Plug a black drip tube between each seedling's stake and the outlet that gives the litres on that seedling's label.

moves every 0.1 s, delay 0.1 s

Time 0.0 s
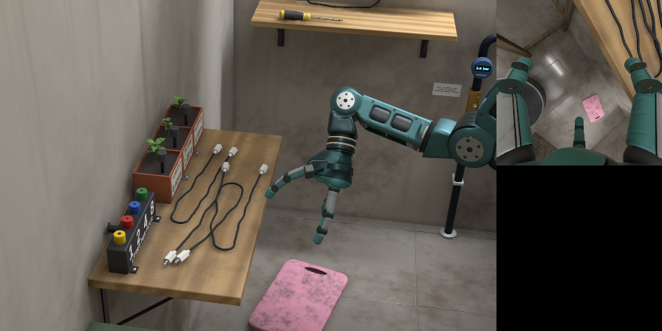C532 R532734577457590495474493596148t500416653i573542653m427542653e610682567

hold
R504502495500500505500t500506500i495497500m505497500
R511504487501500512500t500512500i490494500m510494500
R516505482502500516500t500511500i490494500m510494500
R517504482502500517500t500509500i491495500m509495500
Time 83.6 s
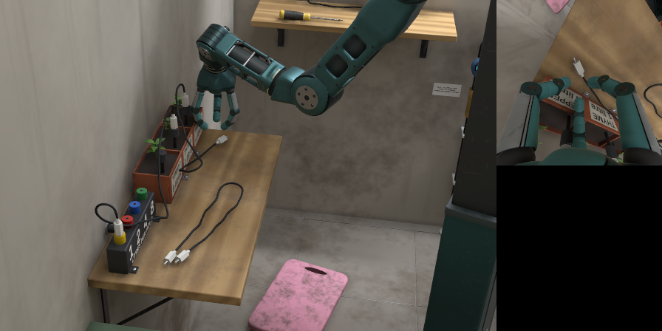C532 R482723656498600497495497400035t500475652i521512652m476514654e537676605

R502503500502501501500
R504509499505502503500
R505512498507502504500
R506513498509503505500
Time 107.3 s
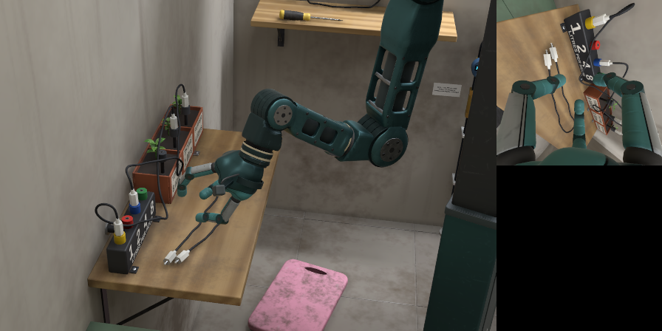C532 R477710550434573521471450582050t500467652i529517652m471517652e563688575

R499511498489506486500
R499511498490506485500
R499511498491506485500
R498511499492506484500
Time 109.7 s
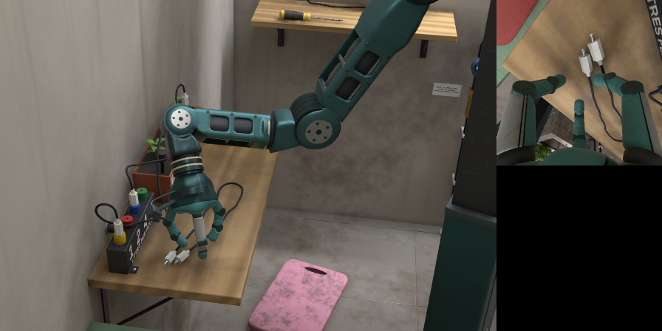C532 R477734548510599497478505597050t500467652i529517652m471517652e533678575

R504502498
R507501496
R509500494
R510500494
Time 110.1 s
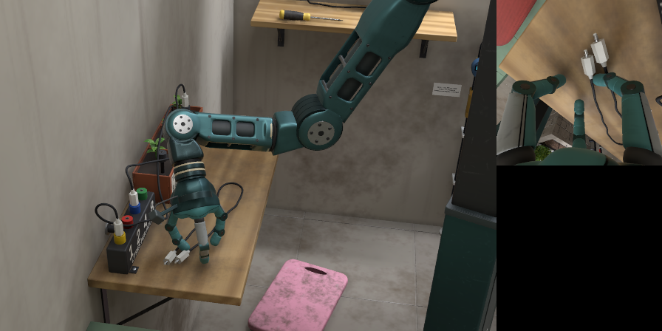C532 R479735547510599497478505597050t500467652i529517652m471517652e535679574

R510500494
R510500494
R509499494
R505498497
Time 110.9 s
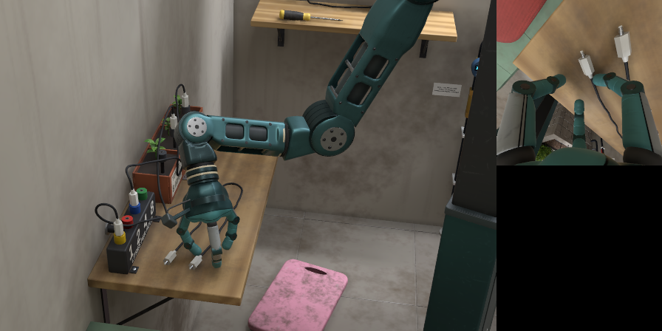C532 R484734543510599497478505597050t500467652i529517652m471517652e539681574

hold
R500497500t500502500i498499500m502499500
R500493500t500504500i496498500m504498500
R500489500t500504500i496498500
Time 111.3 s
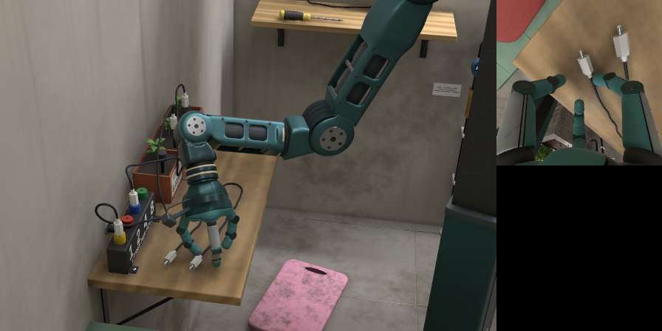C532 R484733544510599497478505597048t500468652i528516652m472516652e539681574

R498487500t500504500i496498500m504498500
R486487500501501502500t500504500i496498500m504498500
R474488500502502503500t500504500i496498500m504498500
R466491500503502504500t500504499i494497498m505497498
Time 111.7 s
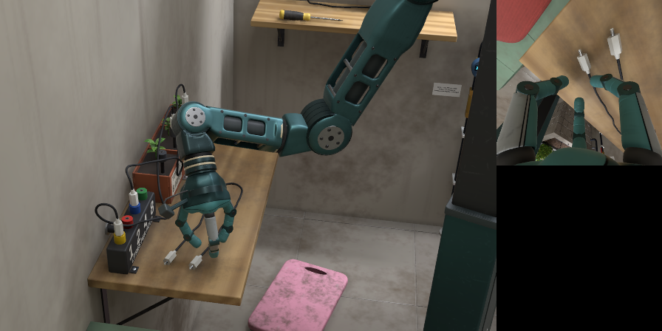C532 R480728544508600498479504598037t500473652i524514652m477513652e535678573

R465494501503502504500t500515494i481489491m519489491
R471497501503502504500t500502500i496498499m504498499
R480499500502502503500t500510496i488493494m512493494
R489500500501501502500t500493504i509505505m490506505
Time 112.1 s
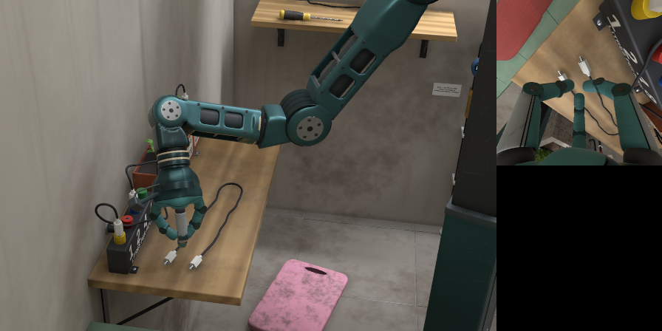C532 R466726544503600502482498598015t500482650i513507648m488507648e526673571

hold
Rt500492503m490506505
hold
hold
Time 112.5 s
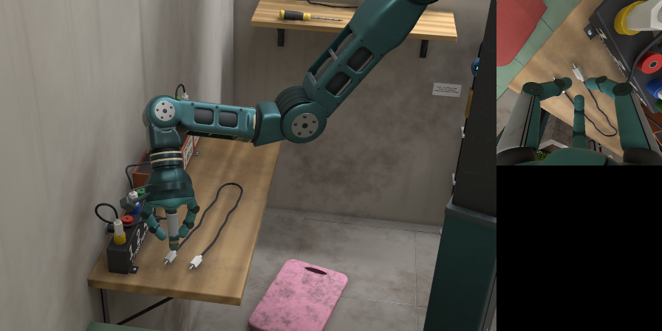C532 R464726544502600503483498598030t500476652i520512652m479512652e525672571

hold
hold
R500506499501501500500
R499513498
R499517498
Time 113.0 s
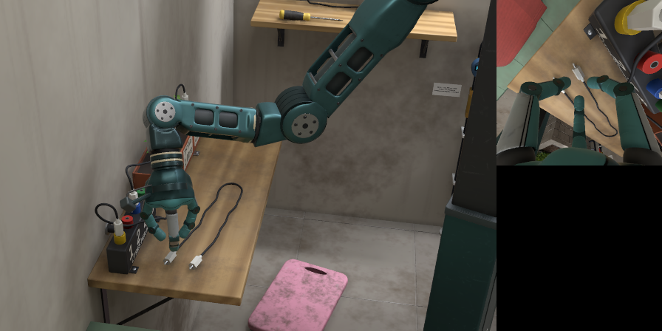C532 R464727543502600503483497599031t500476652i520512653m479512653e525672571

R499517499500501501500
R500516500
R501513501
R500509501
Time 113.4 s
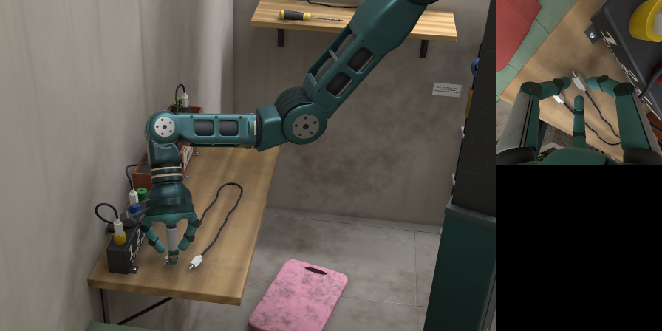C532 R464735543501600504484497599031t500476652i520512653m479512653e526673571

R500506500
hold
Ri501501500
Rt500499501
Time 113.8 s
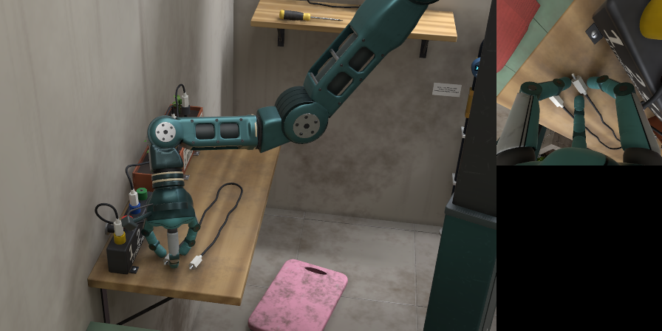C532 R464736543501600503484497599031t500476652i520512652m479512653e525672571

hold
Rt500501501i498499500m503498500
Rt500503501i496498500m505497500
Rt500503501
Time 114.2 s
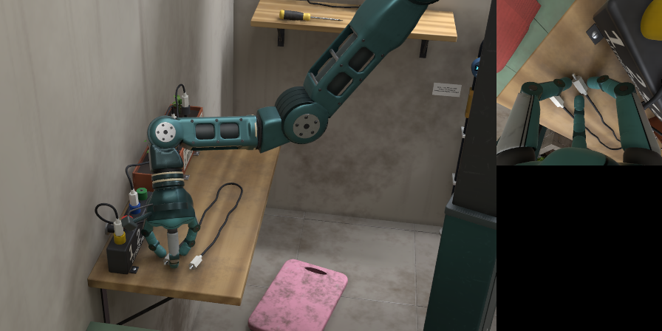C532 R464736543501600503484498599027t500478652i519511652m481511653e525673571

Rt500504500i496498500m505497500
Rt500505500i496498500m505497500
Rt500505500i499499500m505497500
Rt500499500i501500500m505497500
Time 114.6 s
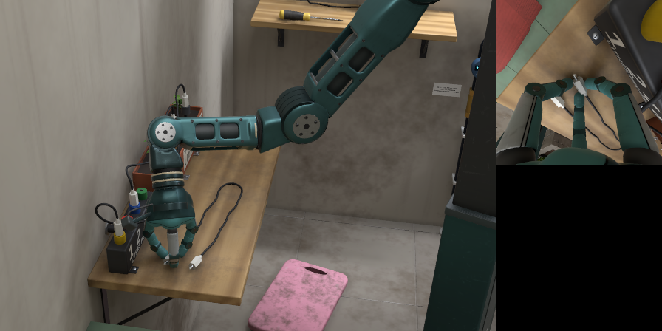C532 R464736542501600502484498599020t500481653i517510653m486508653e525672571

Rt500508496i490494494m510494494
Rt500522488i471483481m526485480
Rt500533478i459477464m538478462
Rt500531477i457475460m539478459
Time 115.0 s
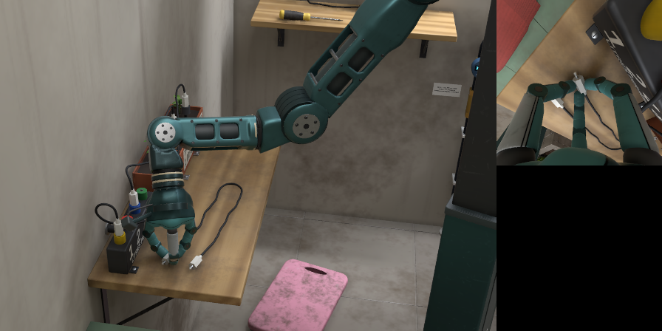C532 R464736543501600503484497599008t500491647i516509651m492505650e525673571

Rt500522484i460477465m534480466
Rt500520487m533481468
R500499500t500520486i459476464m533481467
R500494500t500521485i458476462m534481465
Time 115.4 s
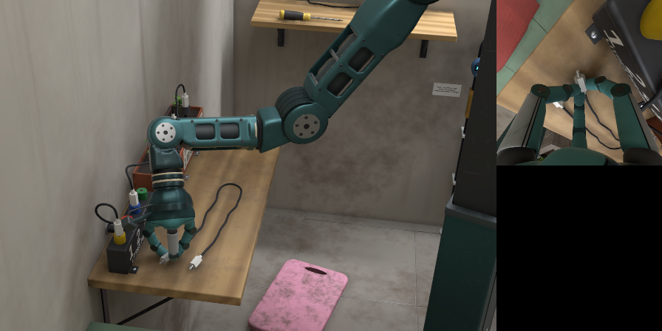C532 R464736543501600503484497599005t500494646i517510652m494504649e526673571

R500489500t500522484i457475460m534480464
R500485500
R500482500t500523483i456475458m535480462
R500481501
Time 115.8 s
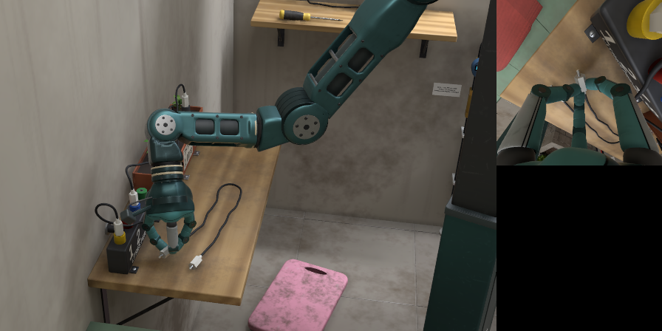C532 R464730543501600503484497599005t500494646i517510652m494504649e526673571

R500487501
hold
hold
hold
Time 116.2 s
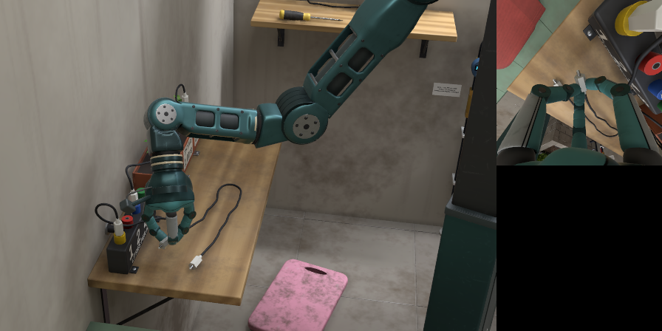C532 R464727543501600503484497599005t500494646i517510652m494504649e526673571

R501496499502498504500
R501492500504496508500
R502487500506494512500
R502484501507492514500
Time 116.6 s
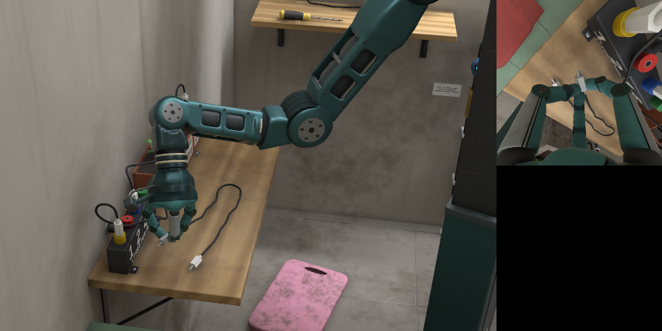C532 R464723543490599508480490597005t500494646i517510652m494504649e530675570

R502483502509490513500
R502483503511490512500
R502483505511491512500
R502485506512491512500
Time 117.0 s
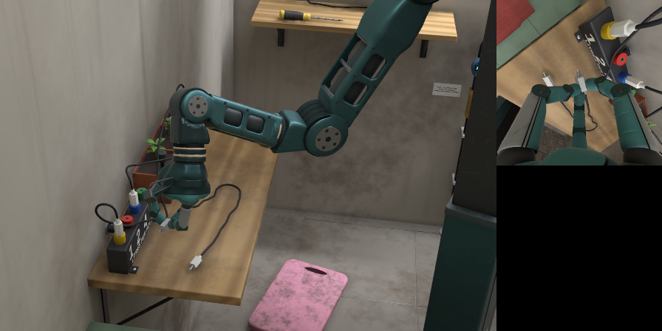C532 R464716545469593519470471591005t500494646i517510652m494504649e537679568

R501485507512490511500
R501486508513490510500
R501487509513491509500
R501488510514491509500
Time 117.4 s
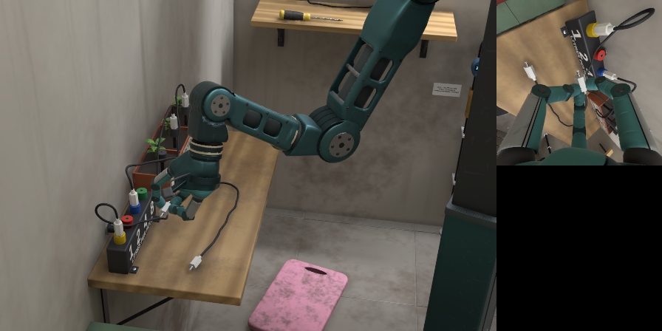C532 R464709549451582530464450578005t500494646i517510652m494504649e542681567

R501489510514491509500
R501491511515491508500
R500492511515490508500
R499493512515490507500
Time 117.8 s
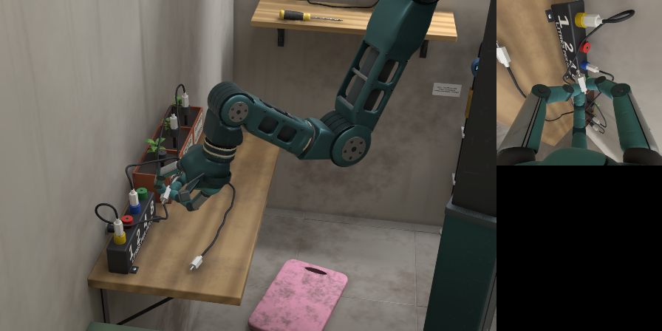C532 R464704554436567538461430560005t500494646i517510652m494504649e548683567

R499494513515491507500
R499495513515491506500
R498496512516491506500
R497497512516491506500
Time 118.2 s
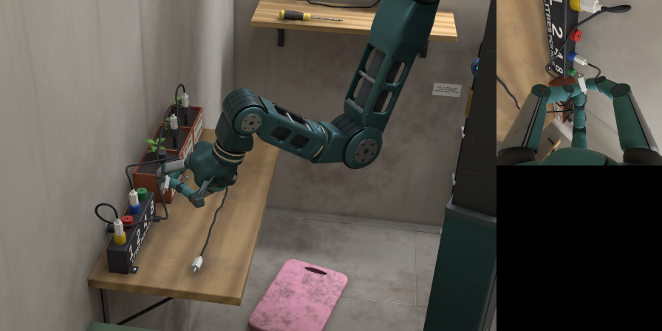C532 R463702560424551541462415536005t500494646i517510652m494504649e553685569

R497499513516492505500
R497499513516492504500
R496500513516491504500
R495501513516491504500
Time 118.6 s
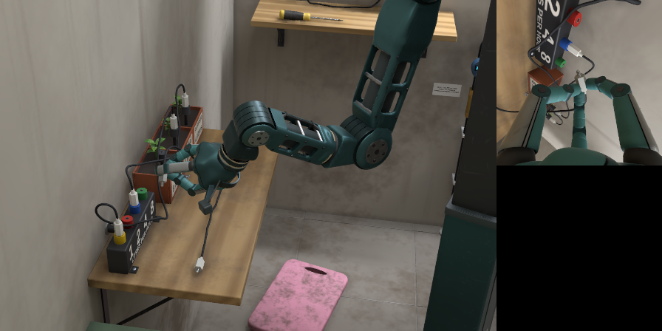C532 R461701565416535541466407510005t500494646i517510652m494504649e559687571

R495503513517492503500
R494504512517492503500
R493504511517491503500
R492505511517491502500
